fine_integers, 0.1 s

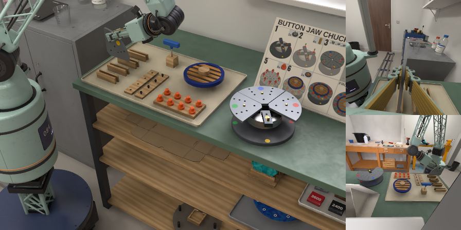R 398 279 184, -76 48 -44, 55 84 -3, 9. Base. Camera 778 -1314 1025, -7 78 -62, 100 6 -4
39806,27890,18411,-5972,-19555,-3370,856,0,0,0

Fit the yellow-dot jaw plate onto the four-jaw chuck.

41955,26438,19385,-7265,-18592,-3537,0,19,-17,-1
